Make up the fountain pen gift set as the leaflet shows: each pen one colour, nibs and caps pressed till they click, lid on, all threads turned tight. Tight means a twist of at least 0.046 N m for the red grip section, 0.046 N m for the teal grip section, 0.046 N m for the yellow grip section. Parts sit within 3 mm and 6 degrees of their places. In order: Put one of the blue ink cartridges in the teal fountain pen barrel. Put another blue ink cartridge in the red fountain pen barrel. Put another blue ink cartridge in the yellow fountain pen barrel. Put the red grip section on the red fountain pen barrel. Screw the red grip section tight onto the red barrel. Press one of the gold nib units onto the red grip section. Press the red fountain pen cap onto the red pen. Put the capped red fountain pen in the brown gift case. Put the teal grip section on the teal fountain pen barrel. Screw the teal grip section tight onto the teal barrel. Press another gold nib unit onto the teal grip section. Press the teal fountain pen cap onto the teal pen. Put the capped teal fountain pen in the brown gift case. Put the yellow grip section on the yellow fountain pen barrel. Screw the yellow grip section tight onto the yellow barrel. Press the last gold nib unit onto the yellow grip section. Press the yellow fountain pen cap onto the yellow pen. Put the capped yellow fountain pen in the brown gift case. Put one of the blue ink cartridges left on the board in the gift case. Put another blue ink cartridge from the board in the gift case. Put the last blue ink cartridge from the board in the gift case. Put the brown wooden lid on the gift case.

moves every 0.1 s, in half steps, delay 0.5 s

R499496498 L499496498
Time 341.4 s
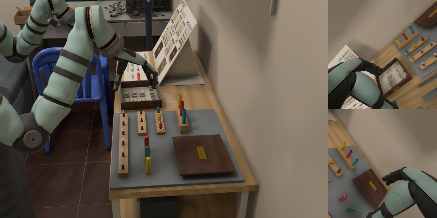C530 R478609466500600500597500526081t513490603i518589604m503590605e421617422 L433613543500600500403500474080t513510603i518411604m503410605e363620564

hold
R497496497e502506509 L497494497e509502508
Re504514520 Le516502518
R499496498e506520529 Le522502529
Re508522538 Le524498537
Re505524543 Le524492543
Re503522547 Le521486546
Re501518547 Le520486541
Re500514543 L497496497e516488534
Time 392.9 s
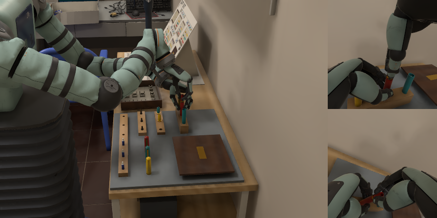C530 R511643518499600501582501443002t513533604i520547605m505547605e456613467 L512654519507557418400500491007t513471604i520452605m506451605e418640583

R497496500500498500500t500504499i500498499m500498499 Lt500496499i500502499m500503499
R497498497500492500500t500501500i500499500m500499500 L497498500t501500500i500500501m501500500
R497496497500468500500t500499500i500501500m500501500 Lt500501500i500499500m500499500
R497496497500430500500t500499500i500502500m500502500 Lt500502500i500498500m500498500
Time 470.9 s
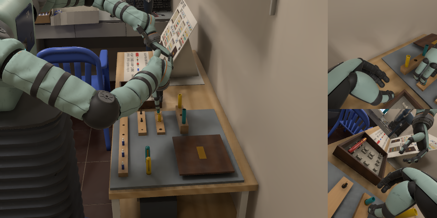C530 R492655529501600509508491599036t512515604i520563605m506563606e459610437 L498641560483578439401489513017t513476605i520446606m505446605e422588630

hold
hold
hold
hold
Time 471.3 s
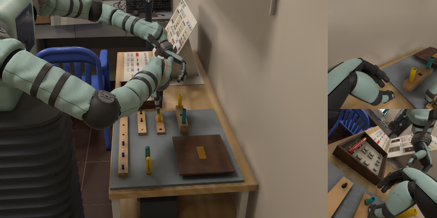C530 R492655529501600509508491599036t512515604i520563605m506563606e459610437 L508646557487571431401499517017t513476605i520446606m505446605e426601623

L499498498
R499500498
R499506498
R497510497
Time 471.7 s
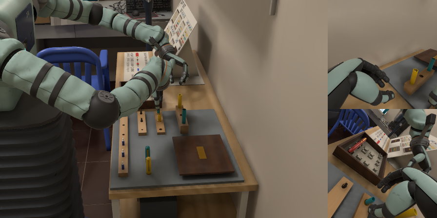C530 R492655529501600509508491599036t512515604i520563605m506563606e459610437 L508647556488570430401500517017t513476605i520446606m505446605e425602622

R497512497
R497512497
R499510498
R499508498
R499506498
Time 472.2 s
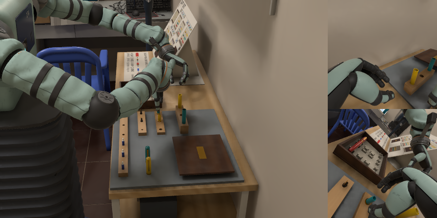C530 R492657529501600509508491599036t512515604i520563605m506563606e458611437 L508647556488570430401500517017t513476605i520446606m505446605e425602622

R499502498
hold
hold
hold
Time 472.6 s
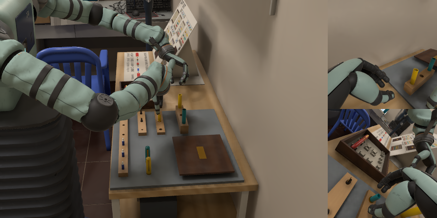C530 R492660529501600509508491599036t512515604i520563605m506563606e458613437 L508647556488570430401500517017t513476605i520446606m505446605e425602622

hold
hold
R496496498
hold
R497496497
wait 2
Rt500506500i500495500m500494500
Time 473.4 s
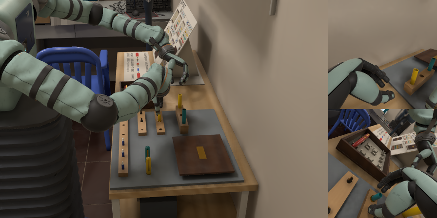C530 R492661529501600509508491599036t512515604i520563605m506563606e457613438 L508647556488570430401500517017t513476605i520446606m505446605e425602622

hold
Ri500495500m500494500
Rt500505500i500495500m500494500
Rt500504500i500495500m500494500
Rt500504500i500495500m500494500
Rt500504500i500495500m500494500
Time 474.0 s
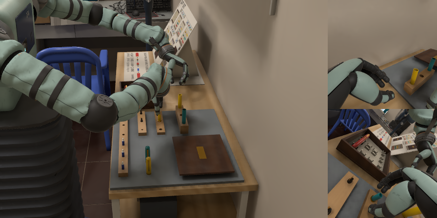C530 R492661529501600509508491599029t512519605i520560605m506559606e457613437 L508647556488570430401500517017t513476605i520446606m505446605e425602622

Rt500505500i500495500m500494500
Rt500505500i500495500
Rt500505500i500495500
Rt500501499i500499499m499499499
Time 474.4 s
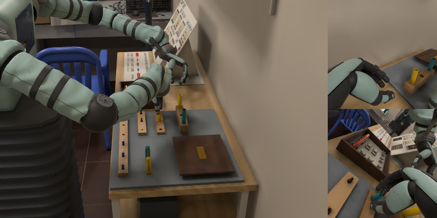C530 R492660529501600509508491599017t513524605i520554605m506553606e457613437 L508647556488570430401500517017t513476605i520446606m505446605e425602622

Rt500505498i500497499m499497498
Rt501509497i499496498m499494497
Rm500494498
Rt501507498
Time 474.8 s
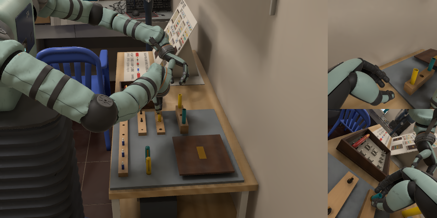C530 R492660529501600509508491599007t513529605i520549606m506547606e457613437 L508647556488570430401500517017t513476605i520446606m505446605e425602622

Rm500496499
hold
hold
R497476497 Lt500505500i500496500m501495500
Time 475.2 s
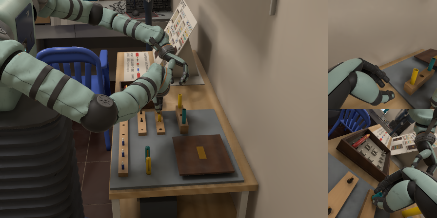C530 R492661529501600509508491599002t513531604i520547605m505545604e457613437 L508647556488570430401500517017t513476605i520446606m505446605e425602622

R497450497 Lt500509500i500491500m501490500
R500428497
R505418490 L498496494
R530428464500500503500 L500492476497496500500
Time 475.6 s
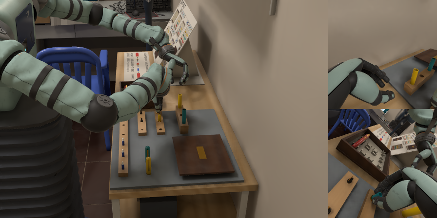C530 R492660529501600509508491599002t513531604i520547605m505544605e457613437 L508647556488570430401500517017t513476605i520446606m505446605e425602622

R553446439 L502488453494492500500
R559462428 L505484429493486501500e532474485
R556474431 L507484413490482501500e544464478
R550488441 L504490407490482501500e539492466
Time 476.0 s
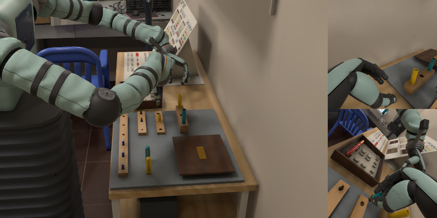C530 R493646528502600509509491599002t513531604i520547605m505544605e461606435 L508647556488570430401500517034t513484605i520437606m506437605e425602622

R541500452 L502496407489484499500
R530506464 L502500419489484499500
R520506475 L505504435490484501500
R510502487t499506498 L502504451493488501500
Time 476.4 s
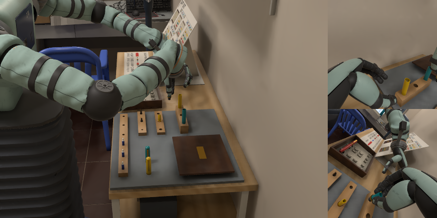C530 R505638514500600509509491599002t513531604i520547605m505544605e462600428 L510645542495566425400501507035t513484605i520437606m506436605e432597619

L501502465494490500500
L500500482
R497496500
L497498500
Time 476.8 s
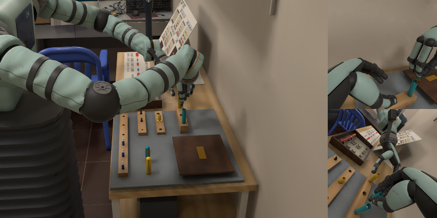C530 R512639505500600509509491599002t513531604i520547605m505544605e461600427 L511645523504560420400500495035t513484605i520437606m506436605e434610609

hold
hold
hold
hold
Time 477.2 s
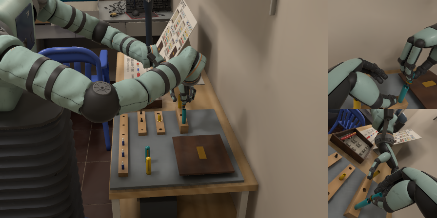C530 R513639504500600509509491599002t513531604i520547605m505544605e461600426 L512645518507558419400500491035t513484605i520437606m506436605e433616605

L496498498
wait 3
R498500501498476491500 L498508483t500493500i500506500m500505500
R497504503497456487500 L501522465
R497508503498470491500 L503526458i500507500m500505500
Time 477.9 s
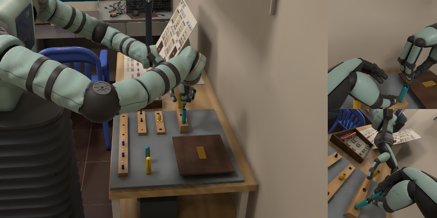C530 R513639504500600509509491599002t513531604i520547605m505544605e461600426 L511646518507558419400500491035t513484605i520437606m506436605e433616604

R497506500 L502524459t500494500i500507500m500505500
R497504500 L500520466t500495500i500507500m500505500
R497502500 L499514474t500495500i500507500m500505500
R497502500500500500500 L498506486t500495500i500507500m500505500
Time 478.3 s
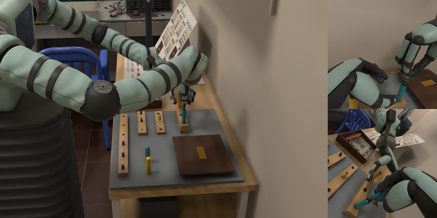C530 R513640505504600508491492599002t513531604i520547605m505544605e462600430 L512648514507558419400500491027t513480605i520441606m506439605e433619601

R499502498501500502500 Lt500495500i500507500m500505500
R499502498 Lt500494500m500505500
R497502500501506502500 Lt500499500i499502499m500506500
R497502500500544500500 Lm500506500
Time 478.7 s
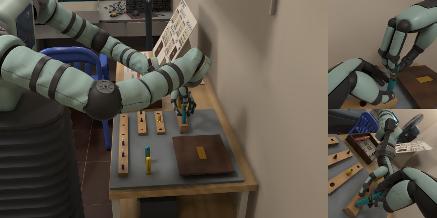C530 R513642505505600508487493599002t513531604i520547605m505544605e462601431 L513654507507558419400500491015t513474605i520448606m506445605e434623593

R497502500497582500500 Lt500493498i499507498m499501499
R494502500500598500500 Lt500489497i499510498m499503498
R494502500502600499500 Lt500487496i498511497m499504497
R495502504502600499500 Lt501488496
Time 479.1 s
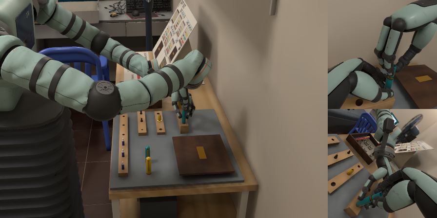C530 R513643505504600509489491599002t512531604i520547605m505544605e461602431 L513654506507558419400500491008t513472606i521451607m506450606e434623593

R498500504502602499500
R498500504500602497500
R500500503500604497500
R500498503499604498500t502506498
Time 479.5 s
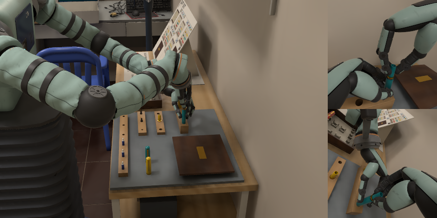C530 R513643504508600503555493583001t511532603i520547604m505543605e459600421 L512654506507558419400500491007t513470605i522451607m505450606e434623593

R500498503499602498500
R500498503497602497500
R500498503496594498500
R497498503496558498500
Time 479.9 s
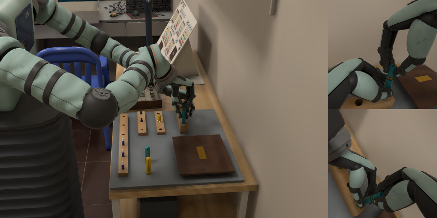C530 R513643505508600498598493521001t511531604i520547604m505543604e460605431 L513654506507558419400500491006t513470605i521452607m505450605e434623592

R496500501497520497500
hold
hold
R499496498500500500500 L499496498
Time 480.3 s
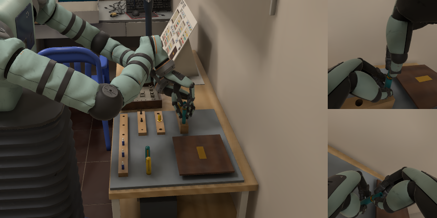C530 R513643505503600493585493448001t511531604i520547604m505542604e459612454 L513654506507558419400500491006t513470605i521451607m505450605e434623592

Rt503507499
hold
hold
hold
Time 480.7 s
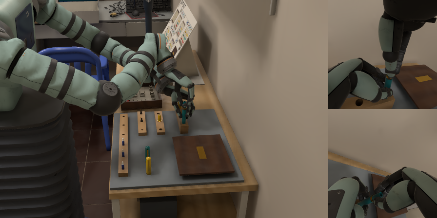C530 R513643505504600491580492441001t511531604i520547604m505542604e458613457 L513654506507558419400500491006t513470605i521452607m505450605e434623592

hold
hold
hold
hold
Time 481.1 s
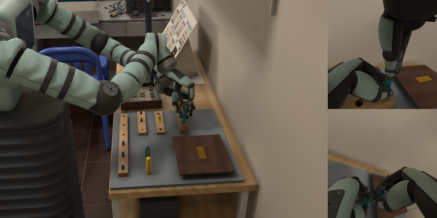C530 R513643505503600491580492441001t512531604i520547605m505542604e458613457 L513654506507558419400500491006t513470605i521452607m505450605e435623592

R497498497508496503500t502505498 Lt501492497i498508497
R499500496518484508500t501502500i500499500m500499500 Lt500497499i499503499m500502499
R499500496512448508500t500499500i500501500m500501500 Lt500501500i500499500m500499500
R497500497504414505500t500499500m500502501 Lt500501500i500499500
R497500497501400502500t500498500i500502500m500504501 Lt500502500i500498500m500498500
R497500497501396502500t500498500i500502500m500505501 Lt500502500i500498500m500497500
